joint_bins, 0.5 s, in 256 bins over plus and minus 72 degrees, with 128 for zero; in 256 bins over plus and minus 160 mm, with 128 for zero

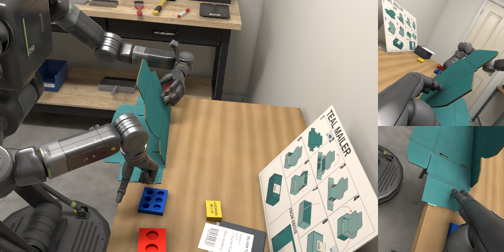R joints 37 54 -43 103 72 -81 -38, 403 -294 868, -8 -34 -94, 29 89 -34, 96, tips 17 -31 114, 27 148 91, 4 163 88, -10 37 59, -21 38 54. L joints 36 25 -24 60 116 -96 -23, 419 131 938, -72 -62 -32, -59 78 -20, 96, tips 15 12 123, 21 -96 127, 4 -106 125, -12 -107 122, -28 -102 104. Torso joints 341. Base. Camera 536 -1087 1637, 0 83 -56, 100 5 8

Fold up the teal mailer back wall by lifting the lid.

128 128 128 128 128 128 128 255 128 128 128 130 128 128 128 127 129 128 128 128 128 128 128 123 130 133 130 135 147 175 255 128 128 128 128 127 127 128 128 128 128 128 128 128 128 128 128 128 128 128
